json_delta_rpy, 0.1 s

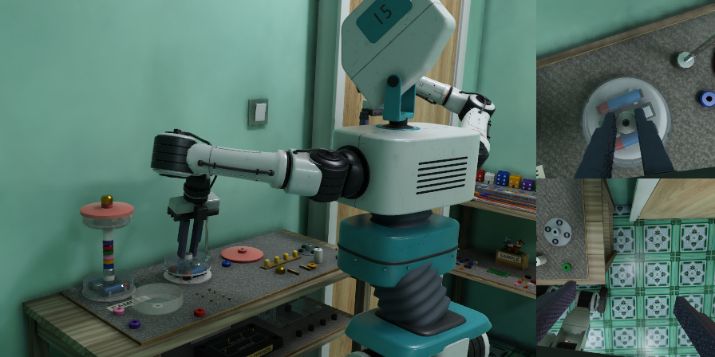R 420 -320 317, 0 0 -100, 0 -100 0, 128. L 496 317 79, 26 0 -97, 0 -100 0, 25. Base. Camera -855 1059 621, 78 -58 -21, -59 -81 3

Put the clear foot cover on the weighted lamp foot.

{"left": {"position": {"x": 0.0, "y": 0.0, "z": -4.1}, "grip": 0.00}}
